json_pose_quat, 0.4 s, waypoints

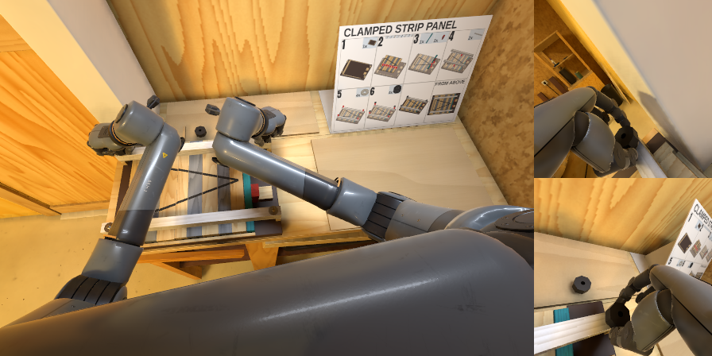R 530 -100 94, 1 -1 -100, 64 -77 2, 17, tips 16 24 123, 26 70 125, 6 45 64, -14 42 56. L 573 300 96, 13 18 -98, -32 -92 -21, 16, tips 17 -25 123, 26 -71 125, 6 -44 73, -13 -40 65. Base. Head -12 63. Camera 114 -15 679, 44 -9 -89, -21 -98 0
{"right": {"position": [0.530, -0.100, 0.094], "rotation": [0.007, 0.940, 0.342, 0.005], "gripper": 0.017, "thumb": [0.016, 0.024, 0.123], "index": [0.026, 0.070, 0.125], "middle": [0.006, 0.045, 0.064], "ring": [-0.014, 0.042, 0.056]}, "left": {"position": [0.573, 0.300, 0.096], "rotation": [0.098, -0.980, 0.168, -0.049], "gripper": 0.016, "thumb": [0.017, -0.025, 0.123], "index": [0.026, -0.071, 0.125], "middle": [0.006, -0.044, 0.073], "ring": [-0.013, -0.040, 0.065]}, "base": [0.000, 0.000, 0.000], "head": [-0.209, 1.102]}

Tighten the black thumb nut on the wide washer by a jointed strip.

{"right": {"position": [0.530, -0.098, 0.096], "rotation": [0.007, 0.939, 0.344, 0.006], "gripper": 0.001, "thumb": [0.021, 0.034, 0.122], "index": [0.025, 0.059, 0.123], "ring": [-0.013, 0.043, 0.056]}, "left": {"position": [0.572, 0.303, 0.097], "rotation": [0.081, -0.873, 0.474, -0.080], "gripper": 0.001, "thumb": [0.017, -0.034, 0.121], "index": [0.025, -0.060, 0.123], "middle": [0.006, -0.044, 0.068], "ring": [-0.013, -0.040, 0.060]}, "head": [-0.211, 1.099]}
